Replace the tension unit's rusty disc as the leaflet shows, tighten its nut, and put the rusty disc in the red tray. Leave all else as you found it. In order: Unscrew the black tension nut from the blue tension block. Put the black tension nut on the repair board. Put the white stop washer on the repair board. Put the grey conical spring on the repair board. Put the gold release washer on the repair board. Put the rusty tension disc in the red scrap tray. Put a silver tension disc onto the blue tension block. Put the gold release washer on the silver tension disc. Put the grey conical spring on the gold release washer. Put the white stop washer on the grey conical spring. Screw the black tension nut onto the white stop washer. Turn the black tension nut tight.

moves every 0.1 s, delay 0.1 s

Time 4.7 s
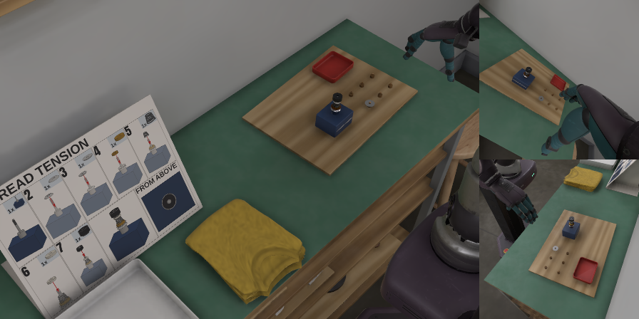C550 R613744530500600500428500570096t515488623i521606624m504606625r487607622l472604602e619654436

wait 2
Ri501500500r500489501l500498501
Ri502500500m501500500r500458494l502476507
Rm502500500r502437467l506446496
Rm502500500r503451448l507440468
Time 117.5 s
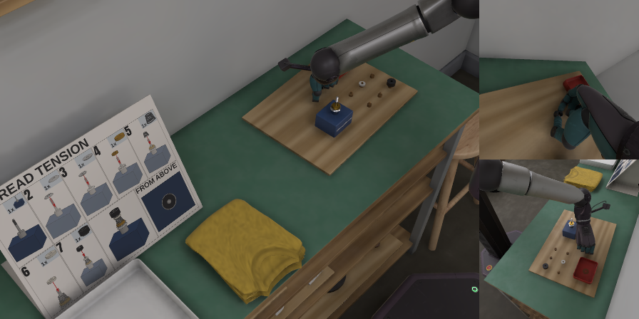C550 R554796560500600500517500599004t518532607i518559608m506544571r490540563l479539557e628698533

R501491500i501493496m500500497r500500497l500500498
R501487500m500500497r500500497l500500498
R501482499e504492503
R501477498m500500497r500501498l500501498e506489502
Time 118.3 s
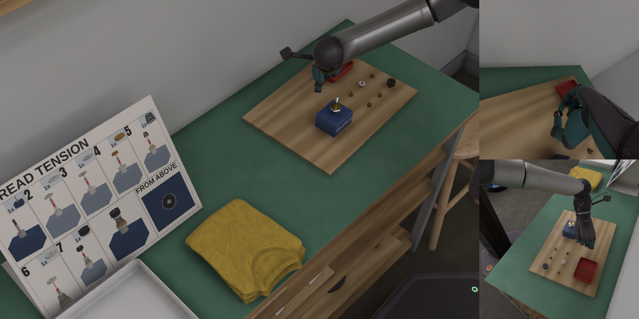C550 R555785558500600500517500599004t518533607i518559608m507544564r491540558l479540552e631691534

R517461451e512474500
R520471444r500502499l500501499e508480499
R518483447e503487499
R516494457e499495499
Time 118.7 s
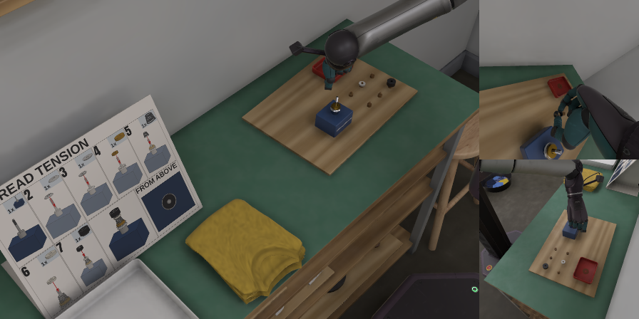C550 R559771544499600500517500599005t518533607i518559608m507545563r490542556l478541551e635681534

R511499470
hold
hold
hold
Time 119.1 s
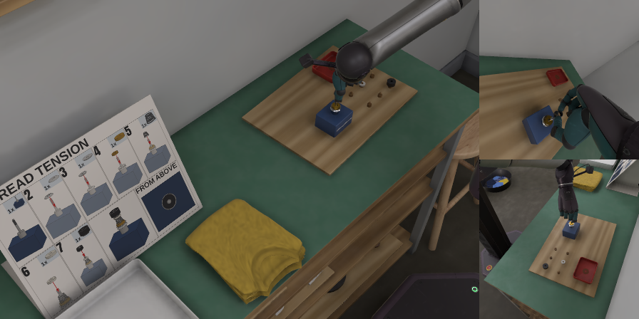C550 R563770532500600500517500599005t518533607i518559608m507545563r490543556l478541551e635680534

R501500499
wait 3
R501501499
R501503499
R500508499
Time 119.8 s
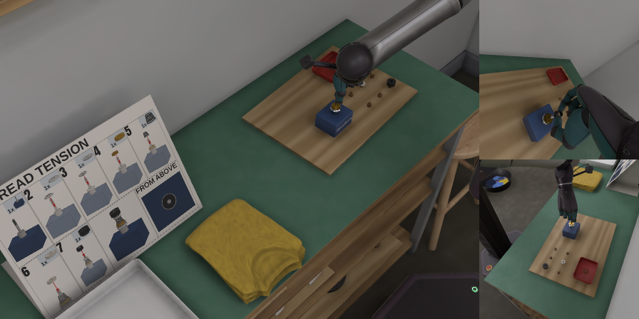C550 R563770532500600500517500599005t518533607i518559608m507545563r490543556l478541551e635680534

R500513500
R500517500
R501518500
R501515499
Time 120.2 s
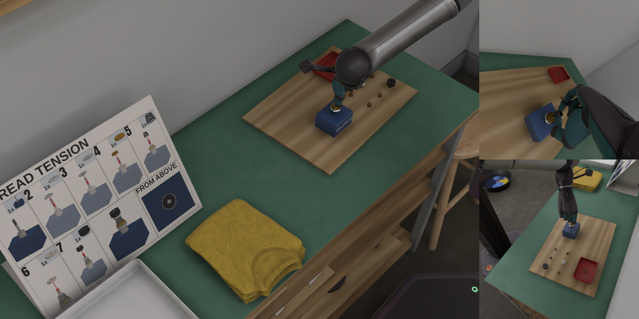C550 R563774532500600500517500599005t518533607i518559608m507545563r490543556l478541551e634682534

R501511499
hold
hold
hold
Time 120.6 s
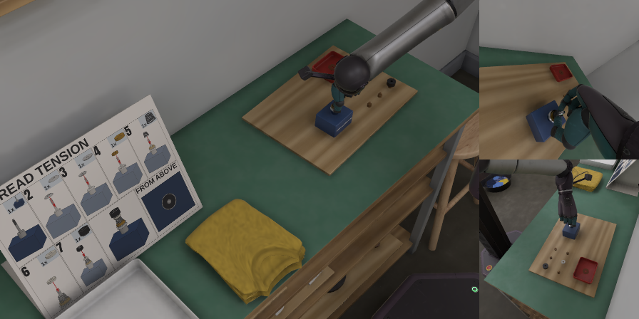C550 R563778532500600500517500599005t518533607i518559608m507545563r490543556l478541551e633685534

hold
Rt500503498i501495497
Rt500501499i500498499
Rt500499500i500501500
Rt500496501i500503500
Rt500494502i499506500
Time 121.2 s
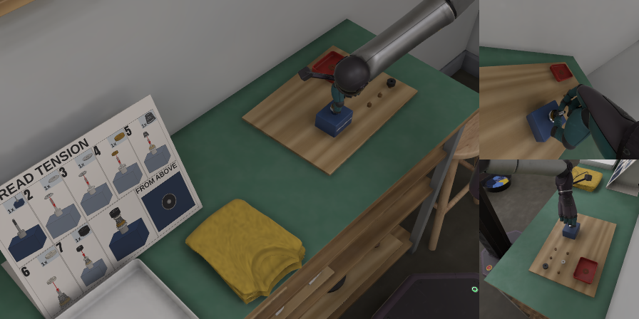C550 R563779532500600500517500599005t518532607i518559608m507545563r490543556l478541551e633685534

Rt500493501i499508500m500499505r500498504l500499503
Rt500497499m500498507r500499504
Rm500498507r500498507l501498506
Rm500500506l501499503
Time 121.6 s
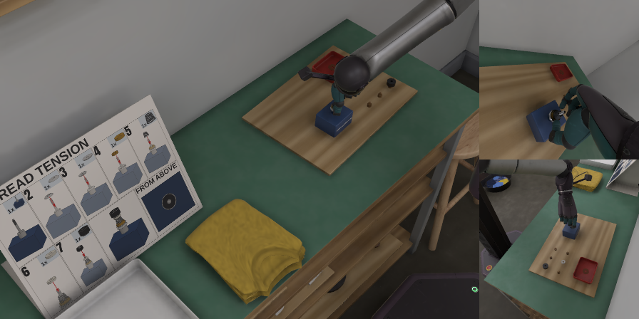C550 R563779532500600500517500599015t517525608i517567608m507543567r490541559l478541553e633685534

R501494499r500500503
R501487499m500501503r500500502l500500502e503495500
R501478500r500500502e506490500
R502473501r500500502e508486500
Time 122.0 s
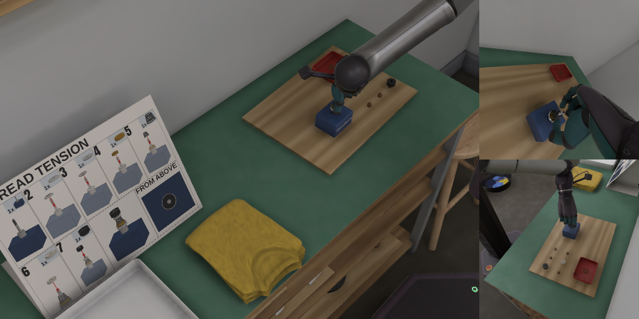C550 R563777532500600500517500599015t517526607i517568608m507543573r490541564l479539557e633684534

R506476507l500500502e513487501
R511484515r500500501e518488502
R519493528e525492503
R526499540e534494504
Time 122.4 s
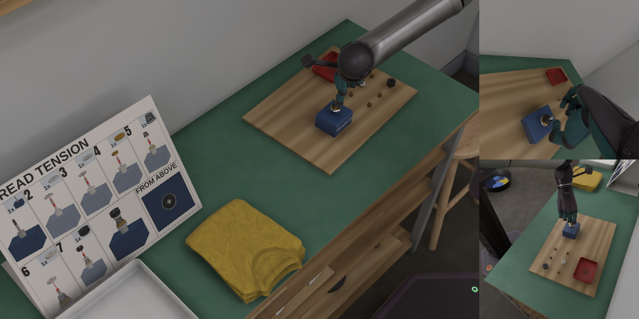C550 R565770534500600500517500599015t517526607i517568608m507544574r490540566l478539559e637680535

R532506549e539497504
R535512554e539500503
R536519554e538507503
R535525552
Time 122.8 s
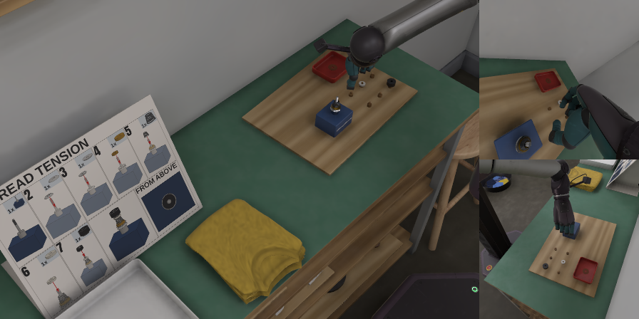C550 R574771548500600500517500599015t517526607i517568608m507544574r490540566l478539560e649678536

R531534546
R526540537
R518539524
R510533513e502522502
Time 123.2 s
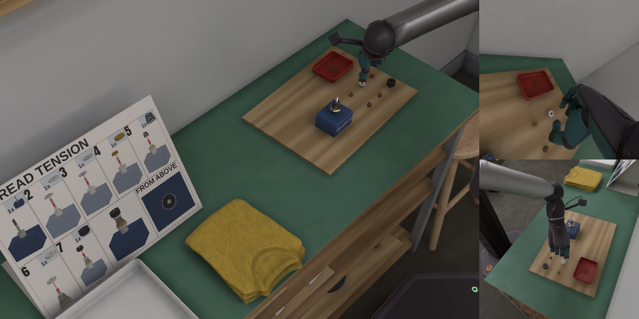C550 R584781564500600500517500599015t517526607i517568608m507544574r490540566l478539560e658683537

R504521505
hold
hold
hold
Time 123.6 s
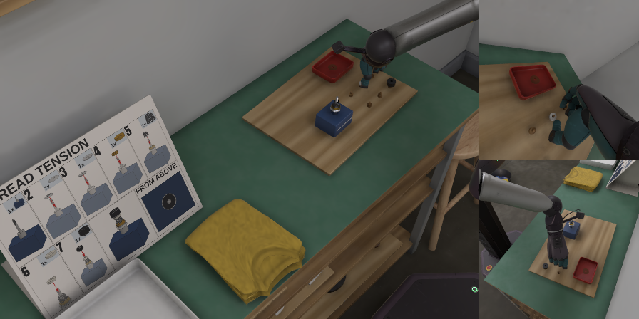C550 R587790568500600500517500599015t517526607i517568608m507544574r490540566l478539560e658689537

hold
R501502499
R501504499
R501508499
R500510499
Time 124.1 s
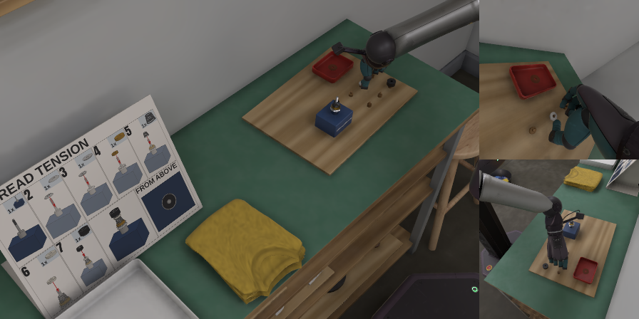C550 R587791568500600500517500599015t517526607i517568608m507544574r490540566l478539560e658689537

R500511499
R500510498
hold
hold
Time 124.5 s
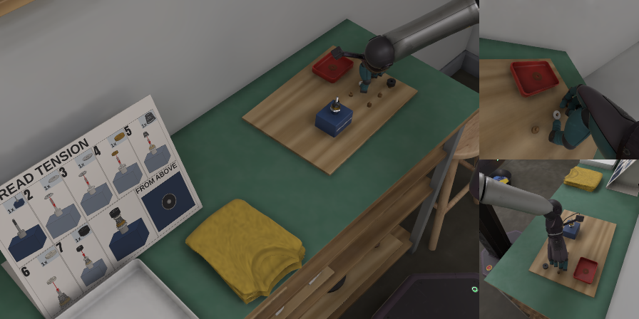C550 R587795568500600500517500599015t517526607i517568608m507544574r490540566l478539560e657691537

hold
hold
Rt500505500i501494500
hold
Ri501494500
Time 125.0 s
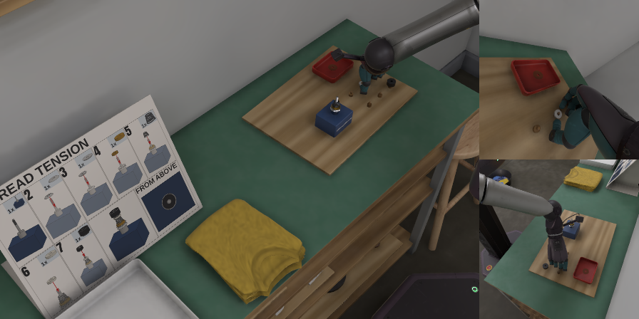C550 R587795568500600500517500599011t517528607i518565608m507544574r490540566l478539560e657692537

Rt500502500i500494500
Ri500494500
Rt500502500i500497500
Rt500499499i500498498
Rt500502498i501496497m500500499r500500499l501500499
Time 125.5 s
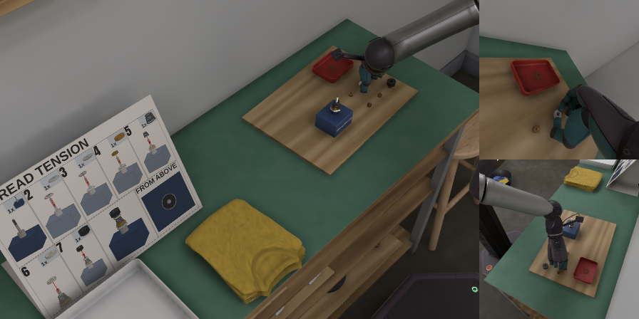C550 R587795568500600500517500599006t517531607i518559609m507544574r490540566l478539560e657692537

R500498499m500500497r500500497l501500497
R500495499t501503499i501495498
R500490499i501494498m500500497r500500497l500500497
R501485499t500504498i501493497m500500497r500500497
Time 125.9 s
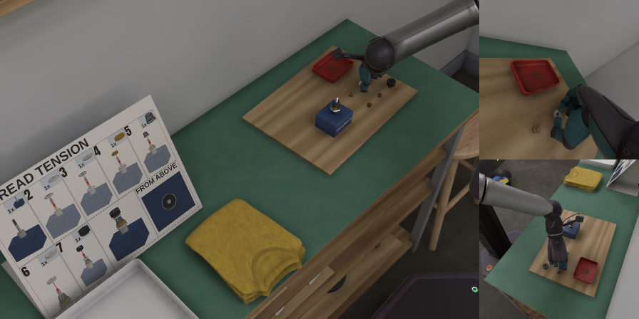C550 R587795568500600500517500599005t518532606i518559608m507544572r490540564l479539557e657691537

R500481498m500500497r500500497l500500498e504489499
R499477497t500505497i502492496m500500497r500500497l501501498e505488499
R495470492e503485499
R490463483m500500497r500501497l500501498
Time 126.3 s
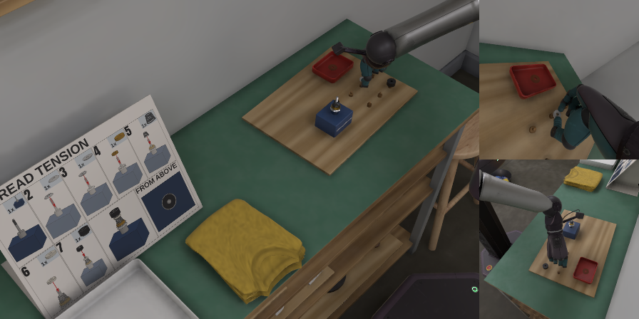C550 R587789567500600500517500599004t518532607i518559609m507544568r490540560l479540554e658688537

R482460472
R475462460m500500497l500501498
R470468451m500501498r499501498e472484497
R467474446e466492497
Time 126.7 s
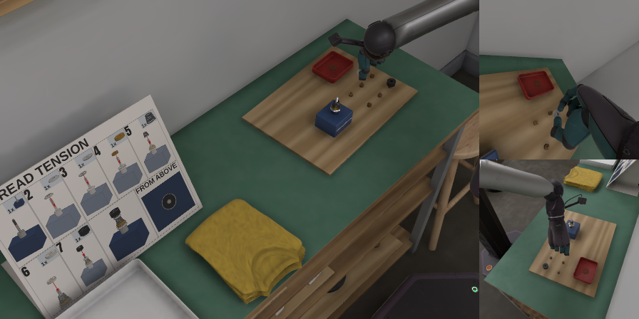C550 R582777560500600500517500599004t518532607i519559609m507544565r490541557l479541552e656680536

R466481445e463497497
R466487445e458502496
R470494451e461506496
R476500461
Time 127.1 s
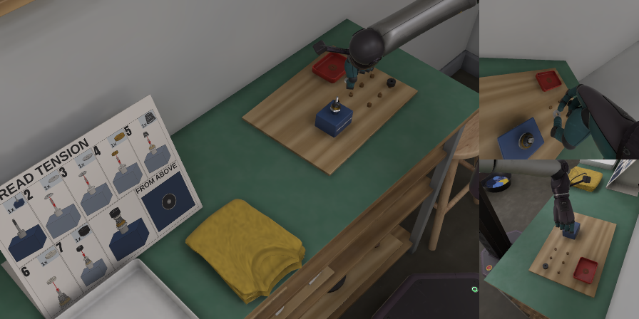C550 R570770542500600500517500599005t518532607i519559609m507545563r490542556l479541551e644678535

R485502473
R492502485
hold
hold
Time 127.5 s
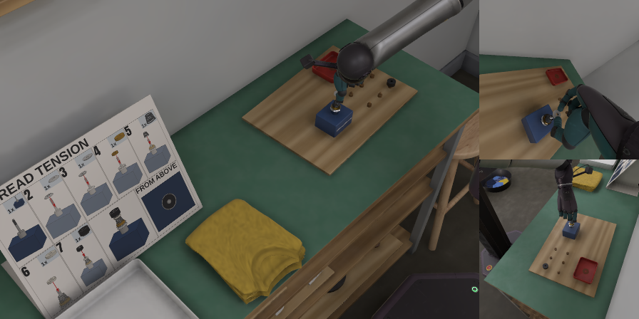C550 R563770532500600500517500599005t518532607i519559609m507545563r490542556l479541551e635680534

hold
R502501500
R503503500
R503507500
R502511500
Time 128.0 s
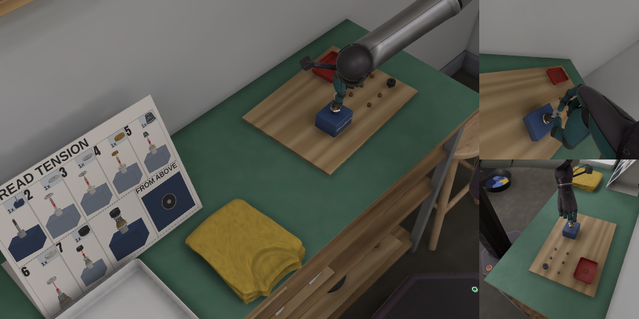C550 R563771532500600500517500599005t518532607i519559609m507545563r490542556l479541551e635681534

R501512500
R501510500
hold
R501502499
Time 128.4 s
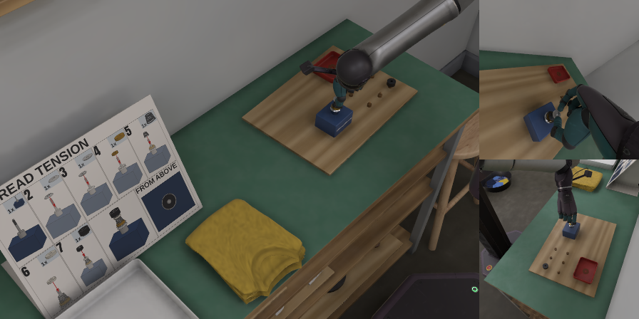C550 R564775532500600500517500599005t518532607i519559609m507545563r490542556l479541551e634683534

hold
hold
hold
Rt500502499i500496498r500501500
Rt500499500i500499500r500500499
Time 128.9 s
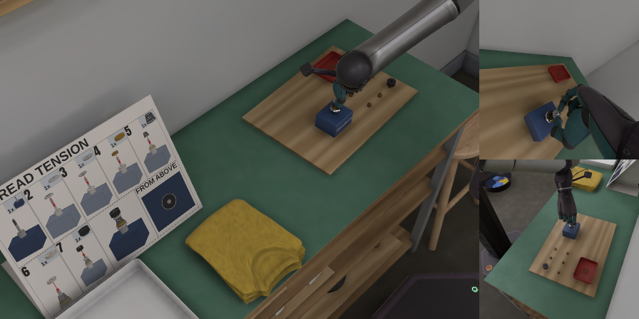C550 R564775532500600500517500599005t518532607i519559609m507545563r490542556l479541551e634683534

Rt500498500i500502500r500499500
Rt500495501i500505500r500499500
Rt499493500i499510500m500499503r500499502l500499502
Rt500496499i499508499m500499506r500499503l501497503
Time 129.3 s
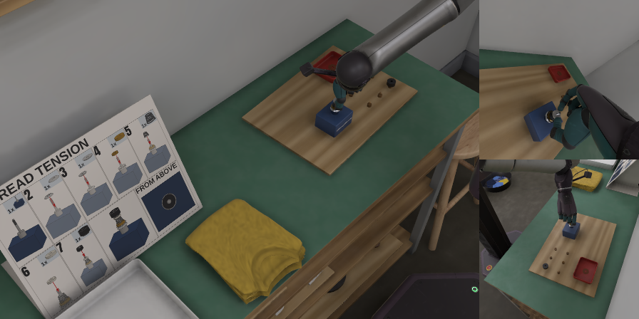C550 R564775532500600500517500599008t518530607i519561609m507545563r490541556l479541551e634683534

Ri499504499m500499507r500499507l500498505
Rm500500506l500499503
R501496500i499500500m500500504l500500502
R501491500m500500503r500500502l501500502
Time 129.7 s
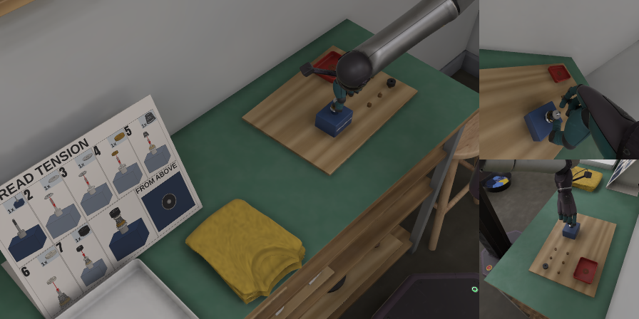C550 R564775532500600500517500599015t517526606i518568608m507543571r490540563l478539556e634683534

R501481500r500500502
R501471499l500500502e507485499
R501471499r500501501
R501480499l500500501
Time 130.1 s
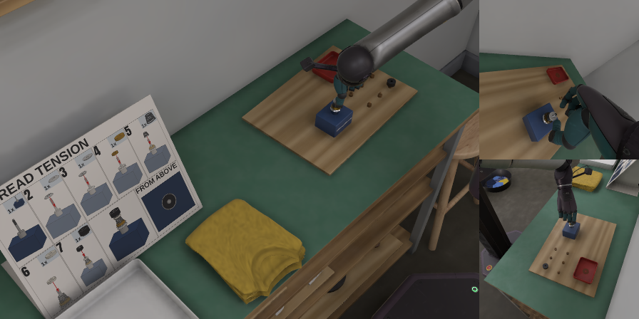C550 R564770532500600500517500599015t518526606i517568608m507543574r490540565l479539558e635680534

Rr500500501
hold
hold
hold
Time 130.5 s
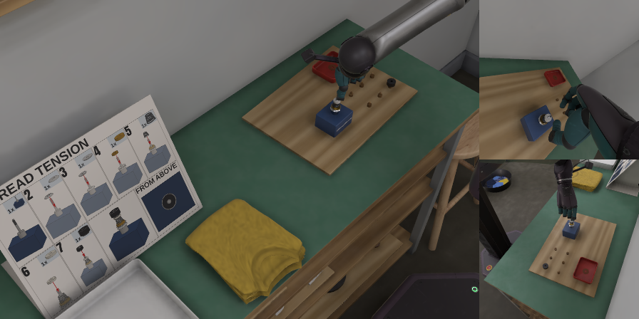C550 R564765532500600500517500599015t518526606i517568608m507543574r490540566l479539559e636677534

Rt500500501i500501502m499500501
Rt500494509i500508511m499501512
Rt502481517i501522517m498510532
Rt498469515i504531512m499539546
Rt499472507i506523505m501559536
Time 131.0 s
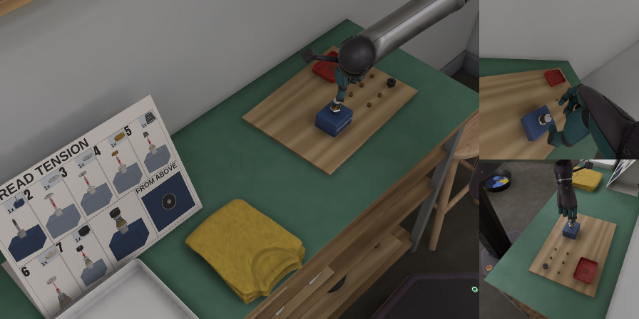C550 R564765532500600500517500599040t519513620i517586624m505548599r490540566l479539559e636677534

Rt498482500i505510500m502543516
Rt498492498i503505499m502525501
Rt498496499m500510499
hold
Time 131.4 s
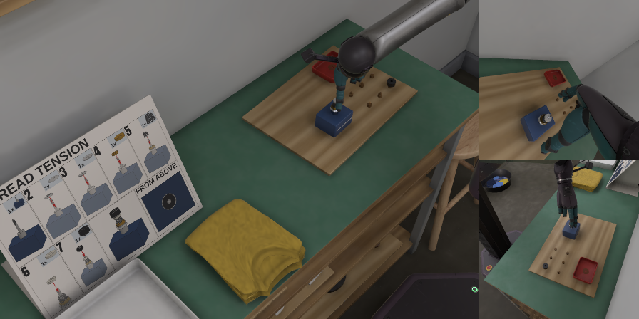C550 R564765532500600500517500599096t516489623i523604625m506602625r490540566l479539559e636677534

hold
Rm500501500
R502498501500498500500t500508501i500488501m500491500
R506497505500492500500t500512501i500485501m500488500
R513496511500485500500t500514501i500487500m500488500
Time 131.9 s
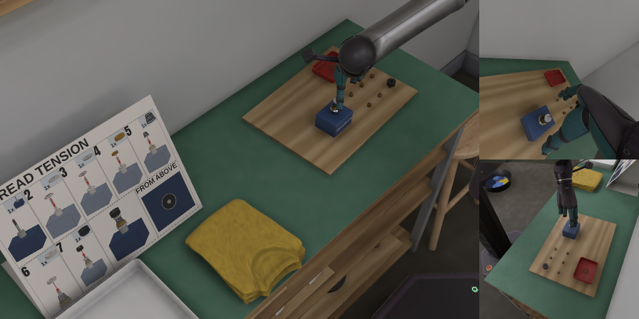C550 R564765532500600500515500599094t515491623i523597626m506600625r490540566l479539559e637677534

R523496518500481500500t500510501i500489500m500488500
R531498525500479500500i500488500m500488500e554487502
R539501531500479500500i500488500m500488500e562488499
R543504535500478500500t500502498i500488500m500488500e568491496
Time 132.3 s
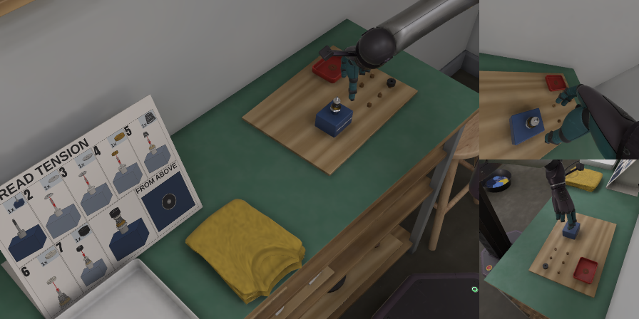C550 R571764538500600500494500600064t515504626i523581625m506585625r490540566l479539559e648673535

R545506537500478500500t500508499i500490500m500488500e567491491
R545509537500478500500t500510500i500495500m500495500e564493488
R545513537500478500500t500512500i500497500m500495500e559496486
R544516536500479501500t500512500
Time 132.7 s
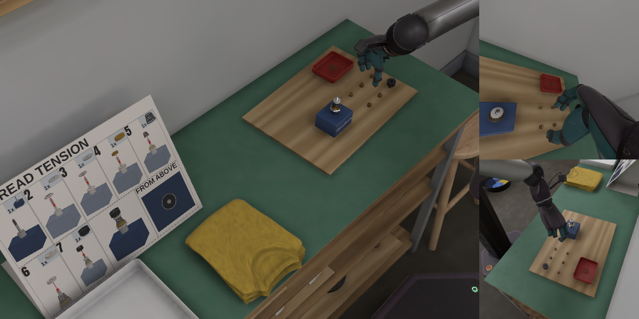C550 R586767550501600500469501595045t515512625i523570625m506573625r490540566l479539559e670670532

R543520535500479501500t500503500m500499500
R540525533500479501500t500503499i500497499m500496499r500500499
R534531528501478501500t500504500i501500500m500499500r500501500e525507492
R527533522501478501500t500505500i500499500m500499500r500500499e515511497
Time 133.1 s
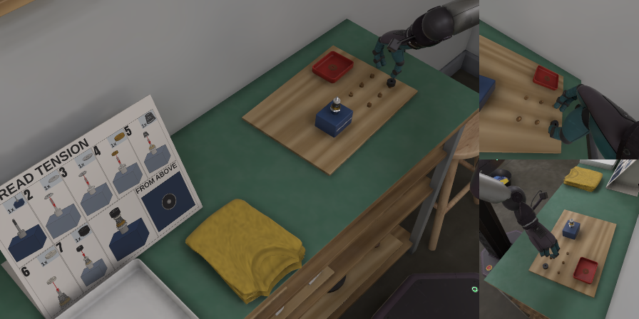C550 R599774562501600499447501585034t515520624i523568625m506569625r490540566l479539559e685669528

R517530513501478500500t500501500i500501500r500500501e504509501
R510523506500481500500t500501500i500501500
R504514502500487500500t500501500
hold
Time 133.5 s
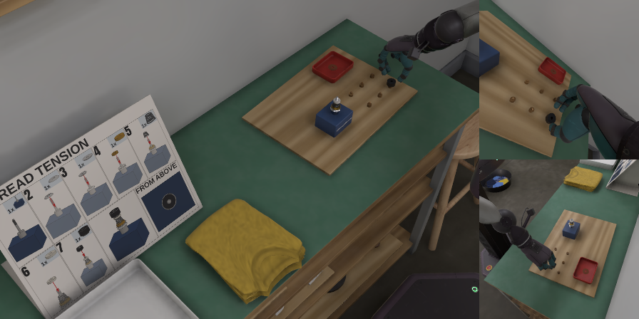C550 R605784567501600500428500570031t515523624i524569625m506569625r490540567l479539559e687671527

hold
Rr500500499
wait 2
R500501498
R500503498
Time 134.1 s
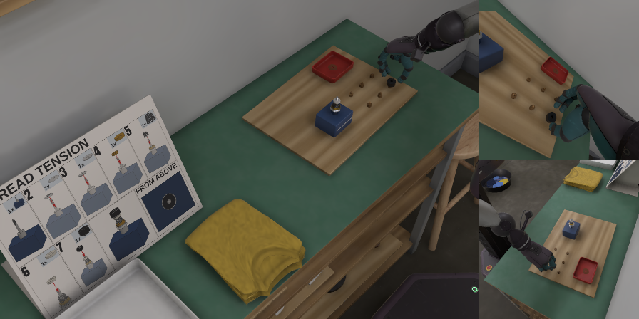C550 R605785567500600500426500567030t515524624i524569625m506569625r490540566l479539559e686671528

R500507499
R500512499
R500514499
R500513499
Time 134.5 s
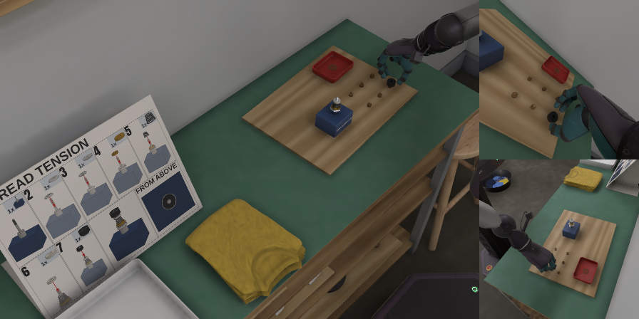C550 R605787567500600500426500567030t515524624i524569625m506569625r490540566l479539559e686673528

R500508499
hold
hold
hold
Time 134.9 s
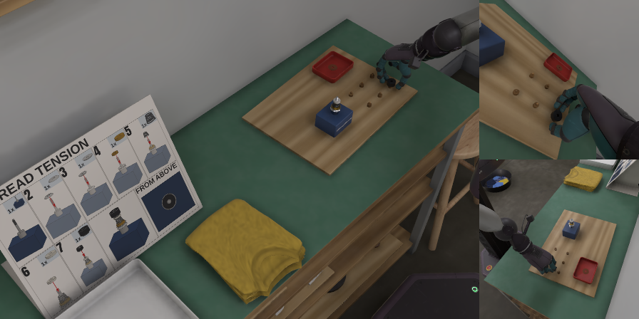C550 R605791567500600500426500567030t515524624i524569625m506569625r490540566l479539559e687677529

Rt500505500i500496500m500496500
hold
Rt500505500i500496500m500496500
Rt500504500i500496500m500496500
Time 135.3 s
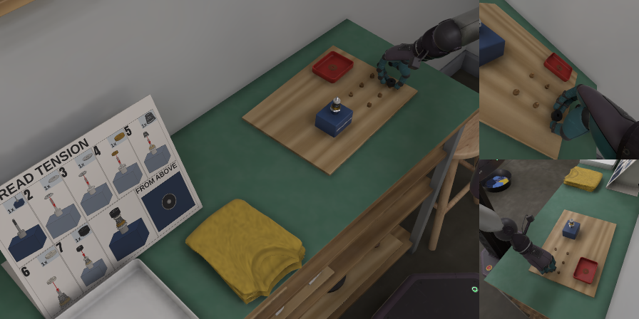C550 R605791567500600500426500567022t515528624i524566625m506565625r490540566l479539559e687678529

Rt500504500i500496500m500496500
Rt500499500i500495500m500496500
Rt500503499i500499499m500499499
Rt501512496i499496498m500497498r500500498l500501499
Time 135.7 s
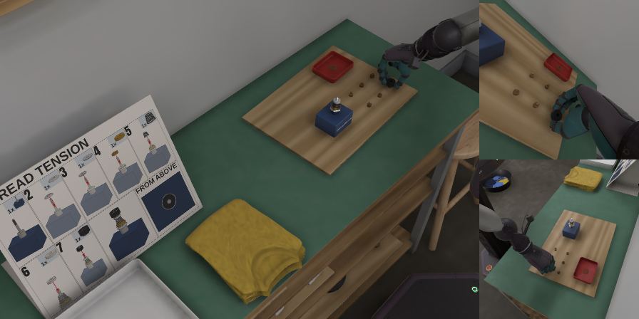C550 R605791567500600500426500567019t515528625i524562626m506562625r490540566l479539559e687678529

Rt502521494i498494498m500494497r500500497l501500497
Rt502521493i498490497m500491496r500500497l501501497
R500498499r500500497
R500495500r500500497l501500498
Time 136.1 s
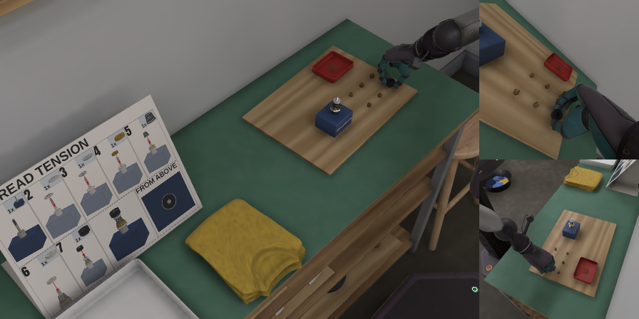C550 R605791567500600500426500567015t515532624i524563625m506561624r490540563l479540556e687678529

R500492500m500492497r500500497l500500498
R500487499r500500497l500500498
R500484499500498500500
R499481498500492500500r500501498l500501498
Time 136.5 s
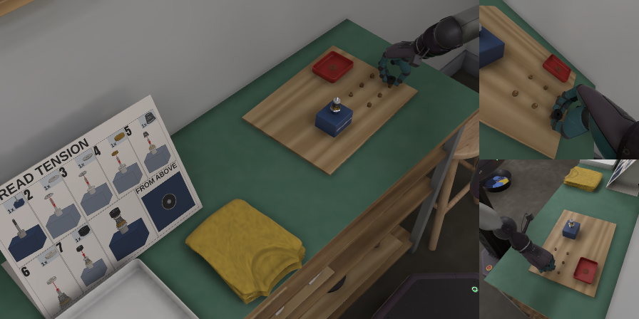C550 R605788567500600500426500567015t515532624i524563625m506562625r490540559l479540554e687675529

R496477495500485500500
R490471490500481500500
R482466484500479500500r499501498l500501499
R473465476500479500500
